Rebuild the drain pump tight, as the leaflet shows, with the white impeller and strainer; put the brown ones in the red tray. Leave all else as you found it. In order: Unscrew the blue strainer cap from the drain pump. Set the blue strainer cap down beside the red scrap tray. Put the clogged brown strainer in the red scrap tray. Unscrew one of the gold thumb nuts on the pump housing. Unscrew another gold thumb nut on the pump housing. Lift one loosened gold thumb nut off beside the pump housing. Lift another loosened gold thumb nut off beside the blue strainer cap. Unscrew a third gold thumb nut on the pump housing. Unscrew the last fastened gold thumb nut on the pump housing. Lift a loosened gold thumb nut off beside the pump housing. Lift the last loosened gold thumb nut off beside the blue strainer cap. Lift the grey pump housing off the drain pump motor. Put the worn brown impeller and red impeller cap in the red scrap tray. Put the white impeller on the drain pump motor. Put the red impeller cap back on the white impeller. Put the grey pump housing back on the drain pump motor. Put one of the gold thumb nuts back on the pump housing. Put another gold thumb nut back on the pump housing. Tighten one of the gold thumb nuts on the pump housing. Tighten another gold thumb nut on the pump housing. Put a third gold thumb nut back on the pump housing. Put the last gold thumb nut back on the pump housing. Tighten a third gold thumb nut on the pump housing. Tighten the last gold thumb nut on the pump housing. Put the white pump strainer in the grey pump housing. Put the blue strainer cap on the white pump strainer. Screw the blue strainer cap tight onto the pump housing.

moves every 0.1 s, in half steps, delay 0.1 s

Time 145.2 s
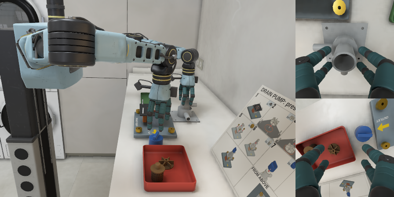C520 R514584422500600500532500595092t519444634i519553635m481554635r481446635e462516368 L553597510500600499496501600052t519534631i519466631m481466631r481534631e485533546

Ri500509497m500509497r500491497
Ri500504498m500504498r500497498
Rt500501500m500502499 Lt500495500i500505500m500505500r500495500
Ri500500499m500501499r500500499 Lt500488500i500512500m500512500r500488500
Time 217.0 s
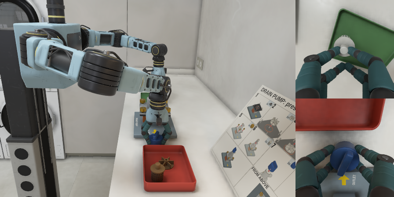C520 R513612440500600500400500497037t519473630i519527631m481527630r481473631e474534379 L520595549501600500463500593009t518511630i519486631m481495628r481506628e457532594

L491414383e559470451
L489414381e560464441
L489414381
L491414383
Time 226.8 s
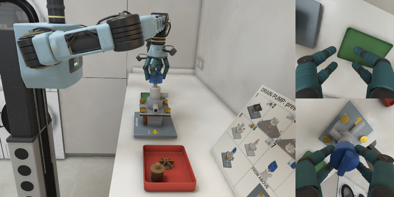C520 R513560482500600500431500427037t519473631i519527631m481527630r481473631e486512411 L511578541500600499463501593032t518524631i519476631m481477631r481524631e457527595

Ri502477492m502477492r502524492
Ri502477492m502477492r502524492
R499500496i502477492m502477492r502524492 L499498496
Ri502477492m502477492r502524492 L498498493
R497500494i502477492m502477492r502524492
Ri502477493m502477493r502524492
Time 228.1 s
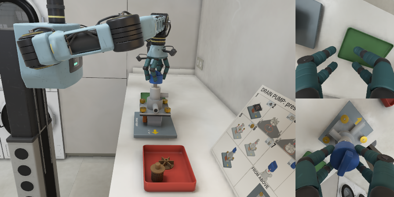C520 R514561481500600500431500427037t519473631i519527631m481527630r481473631e486513410 L512578541500600499463501593032t518524631i519476631m481477631r481524631e457527595

R497512497i502477492m502477492r502524492
R496512499i502477492m502477492r502524492
R496512499i502477493m502477493r502524492
R496512499i502477493m502477493r502524492
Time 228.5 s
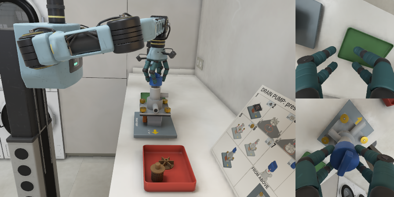C520 R513563481500600500431500427037t519473631i519527631m481527630r481473631e486514410 L512578541500600499463501593032t518524631i519476631m481477631r481524631e457527595

R497510497i502477492m502477492r502524492
R497508497i502477492m502477492r502524492
R497508497i502477492m502477492r502524492
R497508497i502477493m502477493r502524492
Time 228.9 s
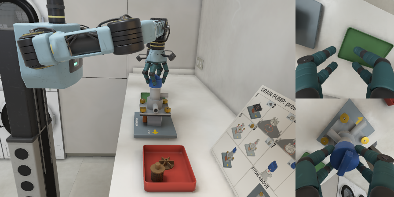C520 R513565482500600500431500427037t519473631i519527631m481527630r481473631e486515410 L512578541500600499463501593032t518524631i519476631m481477631r481524631e457527595

R497510497i502477493m502477493r502524492
R497508497i502477492m502477492r502524492
R497506497i502477492m502477492r502524492
R497498497i502477493m502477493r502524492
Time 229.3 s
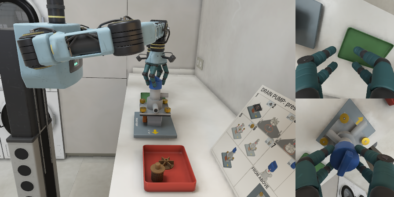C520 R513566481500600500431500427037t519473631i519527631m481527630r481473631e486516410 L512578541500600499463501593032t518524631i519476631m481477631r481524631e457527595

Ri502477493m502477493r502524492
Ri502477493m502477493r502524492
Ri502477493m502477493r502524492
Ri502477492m502477492r502524492
Ri502477492m502477492r502524492
Ri502477492m502477492r502524492
R496500499i502477493m502477493r502524492
R496502499i502477493m502477493r502524492
Ri502477492m502477492r502524492
R496504496t499514496i502477492m502477492r502524492
R496504496499500499500i502477493m502477493r502524492
Ri502477493m502477493r502524492
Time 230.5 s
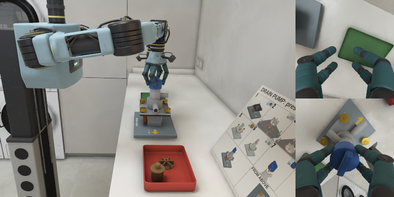C520 R513567481500600500431500427037t519473631i519526630m481526630r481473631e486516410 L512578541500600499463501593032t518524631i519476631m481477631r481524631e457527595

Ri502477493m502477493r502524492
Ri502477493m502477493r502524492
Ri502477493m502477493r502524492
R497502497500510500500t500518495i502473490m502472490r502529489
R497500497500548500500t500521493i502469487m502469487r502532486
R497500497500590500500i502468487m502468487r502533486
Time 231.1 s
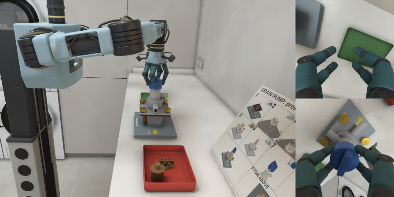C520 R513566481500600500428500430037t519473630i519526631m481526630r481473631e486515410 L512578541500600499463501593032t518524631i519476631m481477631r481524631e457527595

R497500497500618500500i502468487m502469487r502533486e499490504
R497500497500628500500i502468487m502469487r502533486
R497500497500630500500i502469487m502469487r502532486
R497500497501632499500i502469487m502469487r502532486e499490501
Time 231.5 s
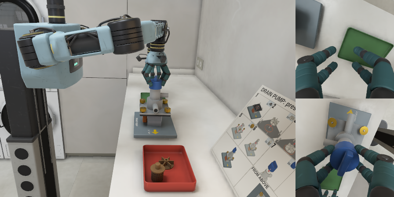C520 R513567482500600499402500483036t519474630i519526631m481526630r481473630e486514410 L512578541500600499463501593032t518524631i519476631m481477631r481524631e457527595

R497500497501632499500i502469487m502469487r502532486
R497500497500632500500i502468487m502469487r502532486e497484503
R497500497500632500500i502468487m502468487r502532486
R497500497500630500500i502468487m502468487r502533486
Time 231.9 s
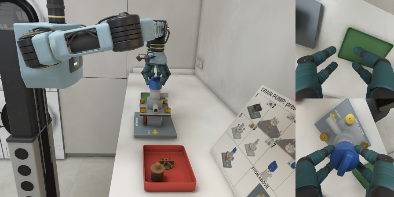C520 R513567482500600500419500559036t519474630i519526630m481526630r481473630e486512410 L512578541500600499463501593032t518524631i519476631m481477631r481524631e457527595

R497500497500630500500i502468487m502468487r502532487e496486501
R496500496500632500500i502468487m502468487r502532486
R497500497500632500500i502468487m502468487r502532487
R497500497500632500500i502468487m502468487r502532487e496484504
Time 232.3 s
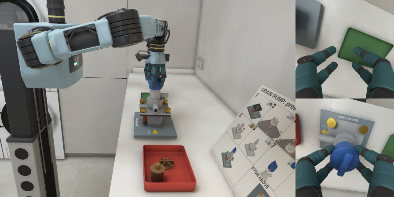C520 R513567482500600500487500599036t519474630i519526631m481526630r481473630e485510410 L512578541500600499463501593032t518524631i519476631m481477631r481524631e457527595

R496500496500630500500i502469487m502469487r502532487
R496500496499630499500i502469487m502469487r502532487
R497500497499632499500i502468487m502468487r502532487e494482506
R497500497500632500500i502468487m502468487r502532487
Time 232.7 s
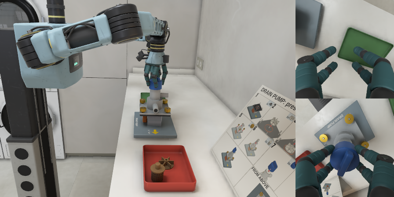C520 R513567482500600500562500578036t519474630i519526630m481526630r481474630e484507411 L512578541500600499463501593032t518524631i519476631m481477631r481524631e457527595

R496500496501632499500i502468487m502468487r502532487
R497500497501630499500i502468487m502468487r502532487e493480507
R497500497500630500500i502468487m502468487r502532487
R497500497500632500500i502468487m502469487r502532487
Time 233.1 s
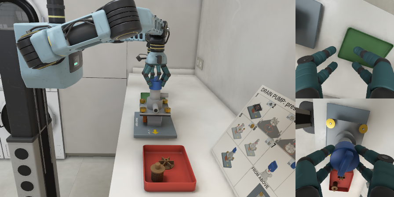C520 R513567482500600500600500500036t519474630i519526631m481526630r481474630e483502412 L512578541500600499463501593032t518524631i519476631m481477631r481524631e457527595

R497500497500632500500i502469487m502469487r502532487e493480510
R497500497500632500500t499519494i502469487m502469487r502532487
R497500497501630499500i502469487m502469487r502532487e489474512
R497500497501620499500i502468487m502468487r502532487
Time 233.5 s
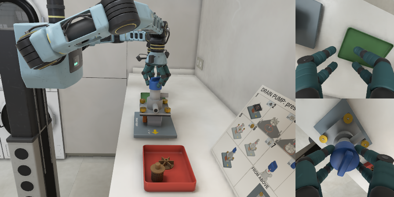C520 R513567482500600500576500435036t519474630i519526630m481526630r481473630e482500413 L512578541500600499463501593032t518524631i519476631m481477631r481524631e457527595

R497498497500582500500t499520494i502468487m502468487r502532487
Ri502468487m502468487r502532487
R497498497500512500500i502469487m502469487r502532487
Ri502469487m502469487r502532487
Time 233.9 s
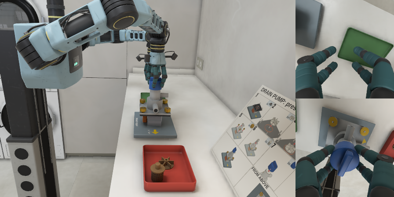C520 R513567482500600500530500405036t519474630i519526631m481526630r481473630e480497414 L512578541500600499463501593032t518524631i519476631m481477631r481524631e457527595

Ri502469487m502469487r502532487
Rt499514496i502477492m502477492r502523492
Rt500504499i500493498m500493498r500507498
Rt500499500i500501500m500501500r500499500
R497500497500496500500t500497500i500503500m500503500r500497500
R497500497500484500500t500495500i500505500m500505500r500495500
R496500499500446500500t500491500i500509500m500509500r500492500
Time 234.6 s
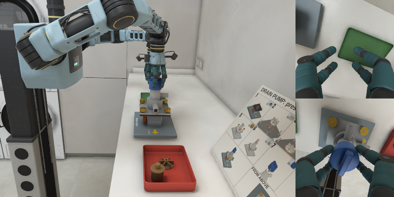C520 R513567481500600500530500405041t519471630i519529631m481529630r481471631e480497414 L512578541500600499463501593032t518524631i519476631m481477631r481524631e457527595

R497498497500406500500i500509500e508518494
R497500497500380500500t500496501i500505501m500505501
R497500497500372500500
R497500497500370500500e510522493
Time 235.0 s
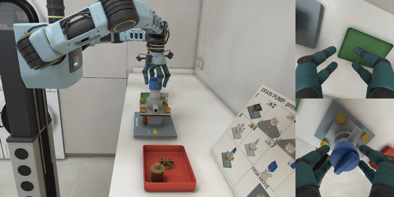C520 R513567481500600500570500428057t519463630i519537631m481536631r481464631e481499413 L512578541500600499463501593032t518524631i519476631m481477631r481524631e457527595

R497498497500370500500i500499500
R497498497500370500500
R497500497500370500500e508522497
R499500499500370500500
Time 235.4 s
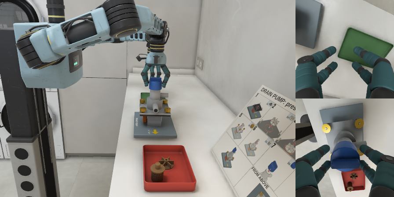C520 R513567481500600499600500500057t519463631i519537631m481537631r481463631e483503411 L511578541500600499463501593032t518524631i519476631m481477631r481524631e457526595

R499500499500370500500
R497498497500370500500e506518500
R497498497500370500500
R497498497499370501500
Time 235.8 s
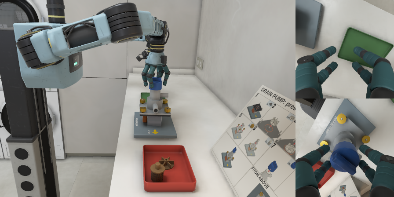C520 R513567481500600500562500578057t519463631i519536631m481537631r481463631e484507410 L512578541500600499463501593032t518524631i519476631m481477631r481524631e457527595

R497500497499370501500e506516503
R497500497500370500500
R499500499500370500500
R499500499500370500500e504514501
